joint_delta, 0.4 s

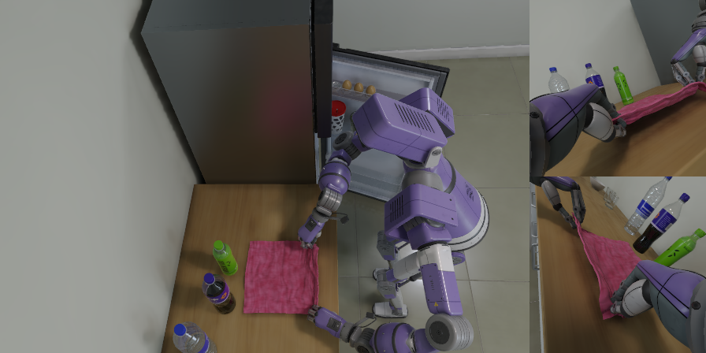R joints 67 11 -75 106 26 -72 38, 397 149 897, 3 3 -100, 68 73 4, 0, tips 14 39 125, 21 50 126, 9 53 126, -13 47 122. L joints -43 73 15 99 40 37 35, 360 393 894, 54 -41 -74, -77 11 -63, 0, tips 16 -39 125, 22 -51 126, 4 -45 124, -13 -47 122. Torso joints 476. Camera 285 829 2410, 18 -53 -83, -98 -15 -12

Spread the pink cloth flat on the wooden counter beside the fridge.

R495487493458504520483500t508545474i497473485m495485491 L515500474488498508496500t506457474i495527484m501512493r500499500
